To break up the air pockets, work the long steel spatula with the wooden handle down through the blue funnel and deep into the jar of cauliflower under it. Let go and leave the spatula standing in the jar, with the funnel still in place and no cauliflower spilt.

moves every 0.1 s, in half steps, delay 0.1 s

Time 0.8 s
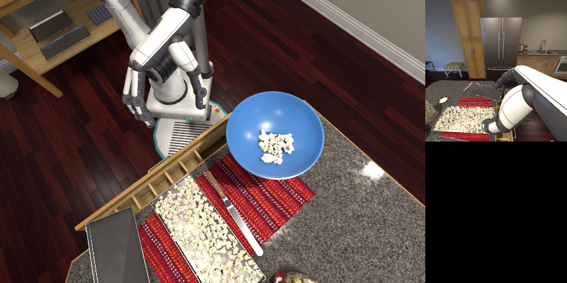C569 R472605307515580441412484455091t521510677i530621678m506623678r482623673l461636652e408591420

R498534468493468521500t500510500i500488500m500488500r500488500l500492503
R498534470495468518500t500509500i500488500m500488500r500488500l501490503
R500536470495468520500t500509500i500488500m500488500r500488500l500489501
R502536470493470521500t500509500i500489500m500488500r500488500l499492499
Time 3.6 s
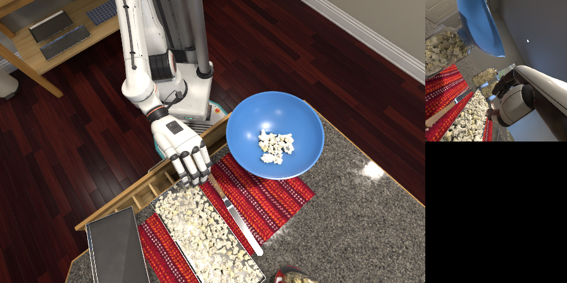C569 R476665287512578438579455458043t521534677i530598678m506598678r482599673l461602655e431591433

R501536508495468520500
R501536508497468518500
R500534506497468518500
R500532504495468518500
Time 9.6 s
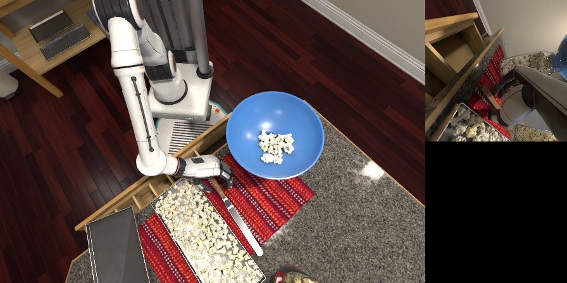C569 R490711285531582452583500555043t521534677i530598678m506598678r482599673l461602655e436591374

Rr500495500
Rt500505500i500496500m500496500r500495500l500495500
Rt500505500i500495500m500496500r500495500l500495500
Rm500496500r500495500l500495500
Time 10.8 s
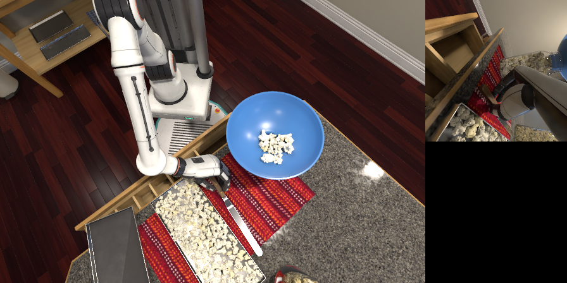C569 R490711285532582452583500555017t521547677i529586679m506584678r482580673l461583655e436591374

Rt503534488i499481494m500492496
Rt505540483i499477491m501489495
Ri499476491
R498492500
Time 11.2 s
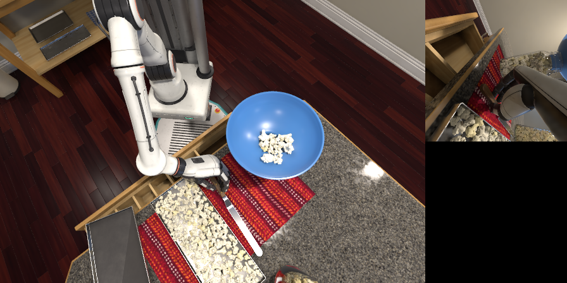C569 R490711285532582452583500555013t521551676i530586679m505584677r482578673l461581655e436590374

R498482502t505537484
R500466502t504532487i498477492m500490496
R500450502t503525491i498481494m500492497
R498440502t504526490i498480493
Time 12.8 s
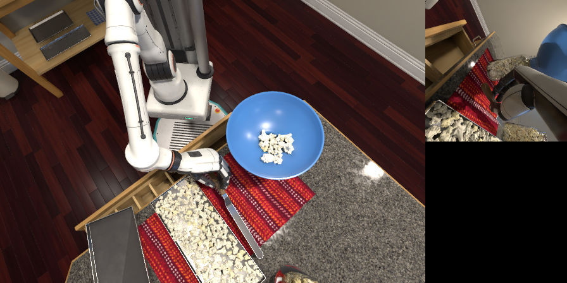C569 R490692285531582452583500555012t520554675i531588679m506585679r482578673l461581655e435588384

hold
hold
hold
hold
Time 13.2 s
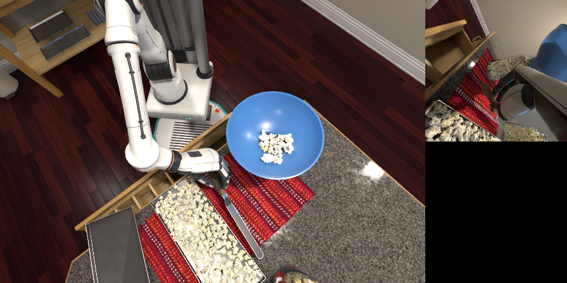C569 R490692285531582452583500555012t520554675i531588679m506585679r482578673l461581655e435588384

hold
hold
hold
hold
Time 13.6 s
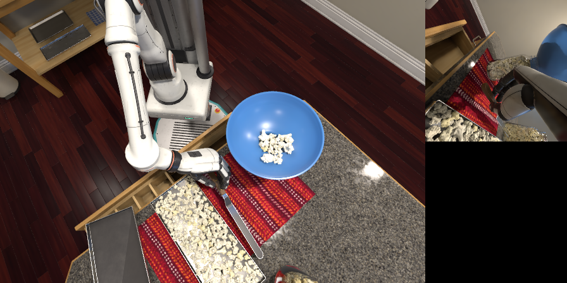C569 R490692285531582452583500555012t520554675i531588679m506585679r482578673l461581655e435588384

hold
hold
hold
hold
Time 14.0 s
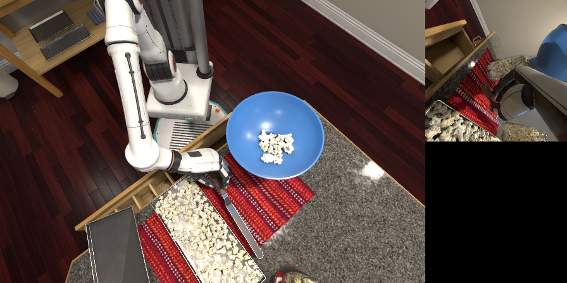C569 R490692285531582452583500555012t520554675i531588679m506585679r482578673l461581655e435588384

hold
hold
hold
hold
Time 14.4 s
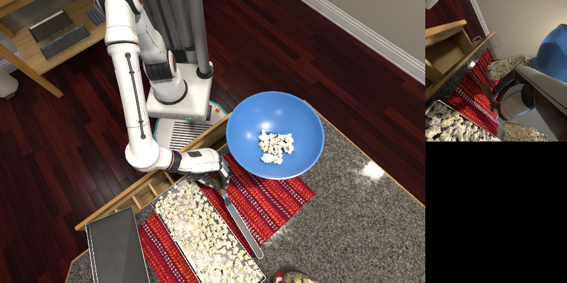C569 R490692285531582452583500555012t520554675i531588679m506585679r482578673l461581655e435588384

hold
hold
hold
hold
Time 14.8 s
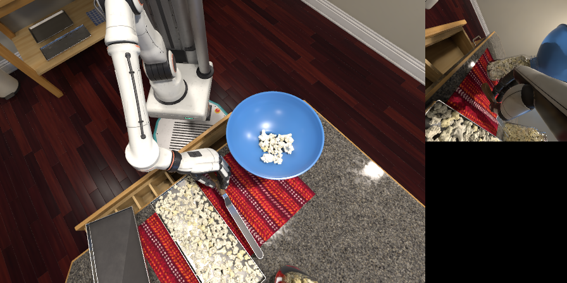C569 R490692285531582452583500555012t520554675i531588679m506585679r482578673l461581655e435588384

hold
hold
R496486504500508494500
R492474505499516490500
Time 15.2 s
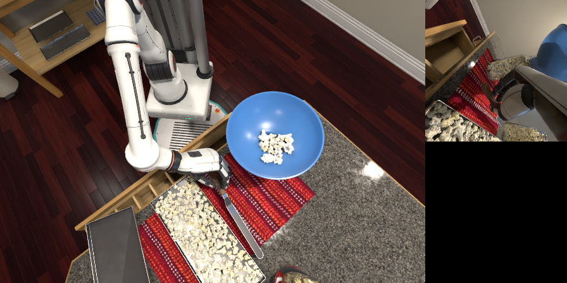C569 R490692285531582452584500555012t520554675i531588679m506585679r482578673l461581655e435587385

R486462507501524486500
R482456507501528484500
R482452507501530482500
R484450505499532482500
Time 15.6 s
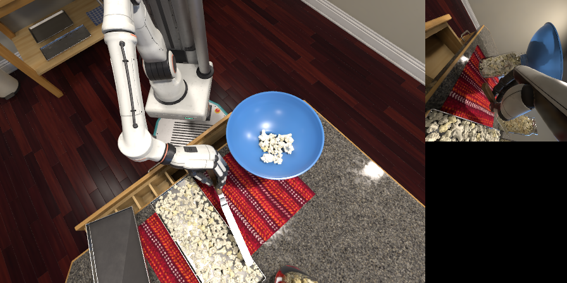C569 R487685285531579448591492541012t520554675i531588679m506585679r482578673l461581655e434586393

R486448503499532480500
R486446501499532480500
R486444499497532480500
R488442499495530480500
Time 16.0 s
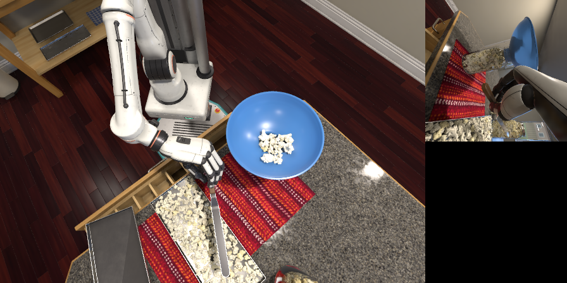C569 R484672285528574439596476515012t520554675i531588679m506585679r482578673l461581655e433586411

R490436497494530478500
R489432493494528478500t507535486m500487494
R491426493494528478500
R493422490494530478500
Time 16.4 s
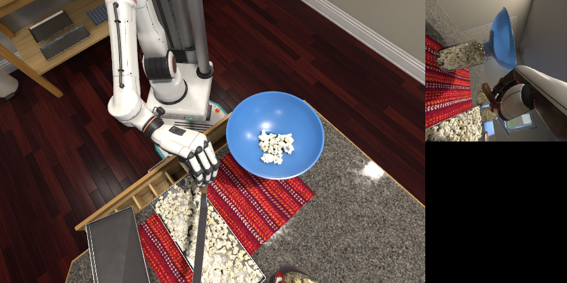C569 R482660284525569432593463497012t521554676i531588679m506585679r482578673l461581655e433588421

R495414490492528476500
R499406490492526475500
R505398492492524475500
R510396493492522475500
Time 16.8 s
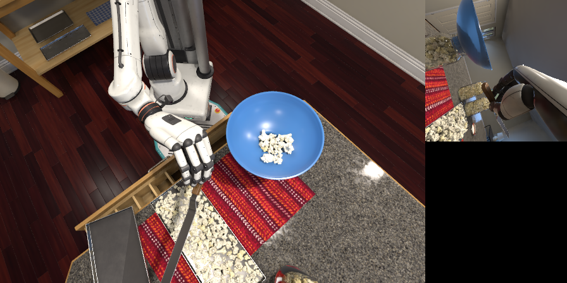C569 R481638281521561424580444478012t521554676i531588680m505584678r482578673l461581655e431592435

R514392495492520475500
R516394497494516476500t505535485
R520394501496514476500
R524394502496512476500
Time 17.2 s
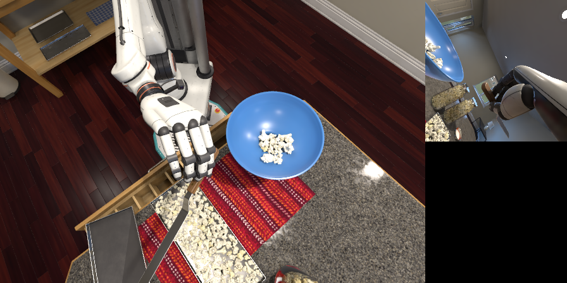C569 R485615279521555419565430470012t521554676i531588679m505584678r482578673l461581655e425594440

R526394504498510474500
R527396508500510474500
R531394512504508474500
R533396514506506473500
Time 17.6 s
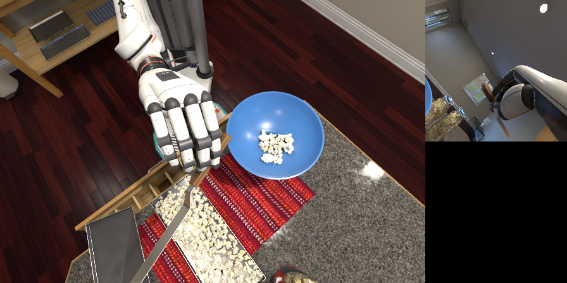C569 R491593280524552418547420463012t521554676i531588679m505584678r482578673l461581655e419595439

R533398514508506471500
R535400517512506469500
R535406519518504469500
R536420521520502470500
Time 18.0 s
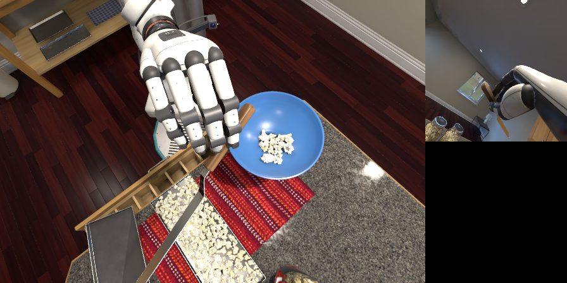C569 R499575283530553421529416455012t521554676i531588679m505584678r482578673l461581655e415593434

R535438519520502470500
R535446519522504472500
R535458519524502474500
R535468519524500476500
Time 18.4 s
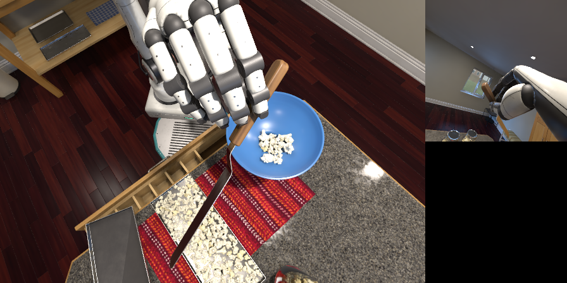C569 R510560289542559431508422438012t521554676i531588679m505584678r482578673l461581655e415590424

R536476521526500476500
R536484521528500478500
R536492521529502480500
R535498519529502480500
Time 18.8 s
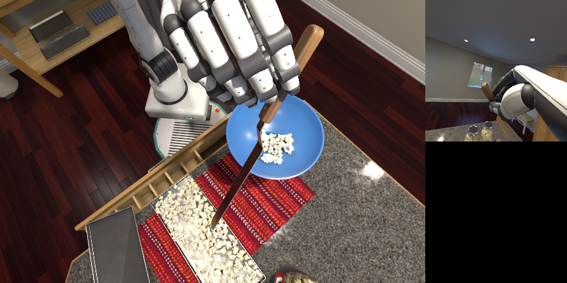C569 R518556294552564444495436423012t521554676i531588679m505584678r482578673l461581655e418588417

R536502521531500482500
R534506522533500484500
R532510522533502484500
R532514522533502484500t504535485
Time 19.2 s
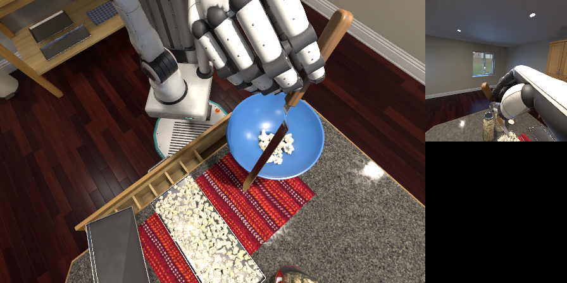C569 R527557299561568459486458410012t521554676i531588679m505584678r482578673l461581655e423587411

R532518524535502485500
R530518522533502486500
R526518520529502488500
R521516517525500492500
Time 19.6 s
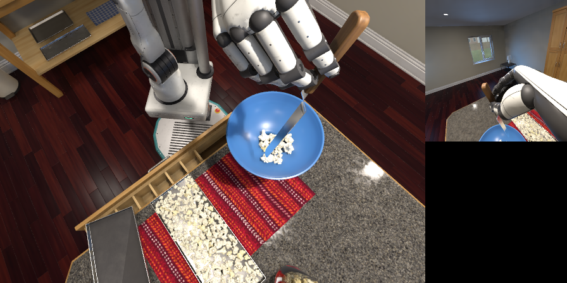C569 R534561304567569473481480404012t520554676i531588679m505584678r482578673l461581655e427586407

R515512513522500494500
R509510509516500495500
hold
hold
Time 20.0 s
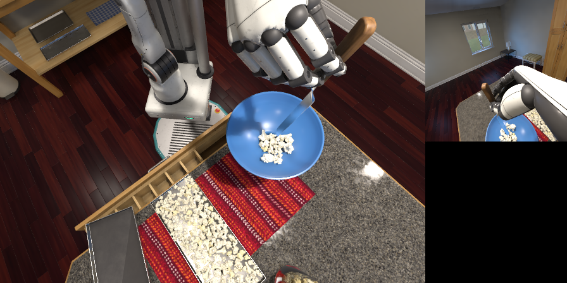C569 R538565308571568483479498402012t520554676i531588679m505584678r482578673l461581655e431586404

R498498500500500500500
hold
hold
hold
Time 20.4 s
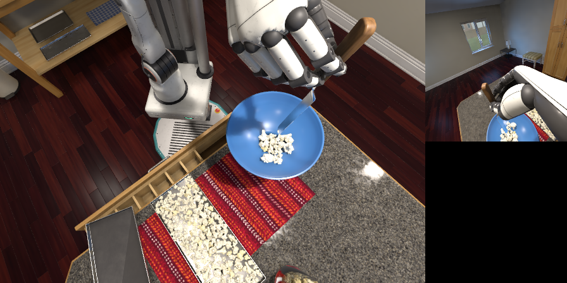C569 R538565308571568484479498402012t520554676i531588679m505584678r482578673l461581655e431586404

hold
hold
R496498502
hold
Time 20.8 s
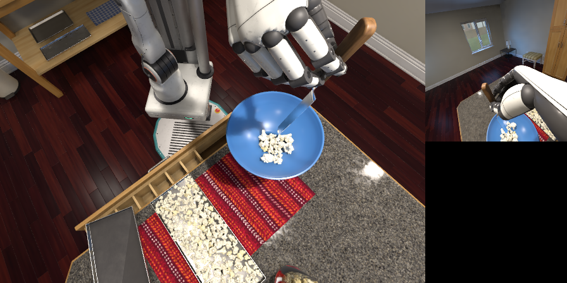C569 R538565308571568484479498402012t520554676i531588679m505584678r482578673l461581655e431586404

hold
R496498500502500500500
hold
hold
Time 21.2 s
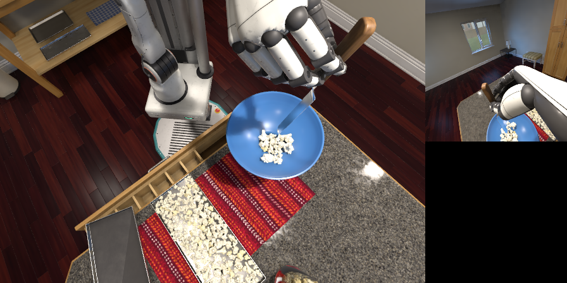C569 R538564308571569484479499402012t520554676i531588679m505584678r482578673l461581655e431586404

hold
Ri497475491
hold
hold
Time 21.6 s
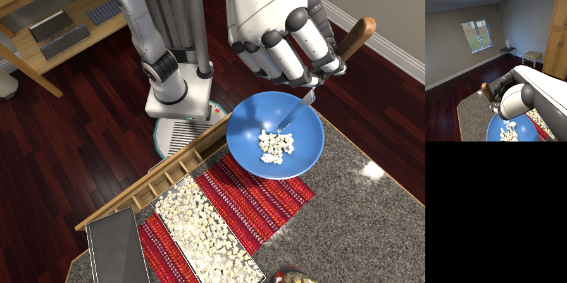C569 R538565308571569484479499402012t520554676i530588680m505584678r482578673l461581655e431586404

Rm502486494
hold
hold
hold
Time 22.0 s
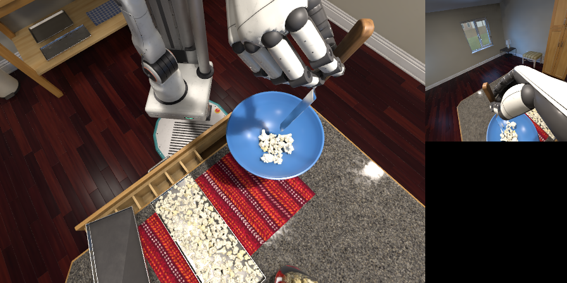C569 R538565308571569484479499402012t520554676i529588680m505584679r482578673l461581655e431586404

hold
hold
hold
hold
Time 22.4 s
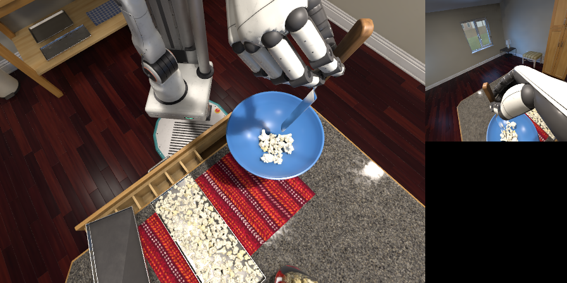C569 R538565308571569484479499402012t520554676i529588680m506584679r482578673l461581655e431586404

hold
hold
hold
hold
